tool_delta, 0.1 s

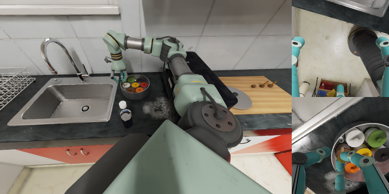R -157 405 516, 0 100 0, 84 0 54, 15, tips 0 -30 146, 8 4 146, -8 4 146. L -496 108 110, 0 100 0, 67 0 74, 142, tips 0 82 147, 71 -41 147, -71 -41 147. Base. Head -48 48. Camera 543, 0 75 67, 100 0 0

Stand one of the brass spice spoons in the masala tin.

R500499508500500500498t500499501i485498493m515499493 L500500500 B500500500
